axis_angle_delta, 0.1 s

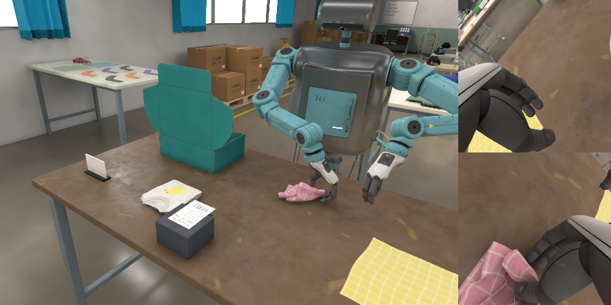R 469 102 824, 0 -21 -98, 1 98 -21, 30, tips 15 24 124, 21 69 125, 4 69 125. L 508 268 903, 0 0 -100, -98 20 0, 31, tips 16 -24 124, 21 -70 125, 4 -69 125. Base. Camera 1413 339 1395, -76 -50 -42, -56 83 3

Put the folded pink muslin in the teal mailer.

right position: 0.0 1.0 0.0; rotation: 1.00 0.00 0.00 1.5; gripper: 3.1; thumb: 0.0 0.0 0.0; index: 0.0 0.0 0.0; middle: 0.0 0.0 0.0
left position: 0.0 0.0 0.0; gripper: 3.1; thumb: 0.0 0.0 0.0; index: 0.0 0.0 0.0; middle: 0.0 0.0 0.0
base: 0.0 0.0 0.0
